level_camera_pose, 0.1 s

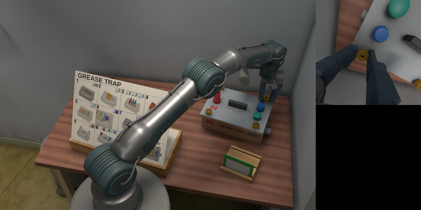R 392 1058 1042, 0 100 0, -98 0 20, 27. Base. Camera 1197, -4 72 69, 100 6 0
R598764510500600500402500520027 B500500500

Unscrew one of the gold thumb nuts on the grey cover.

R598764510500600500401500517023
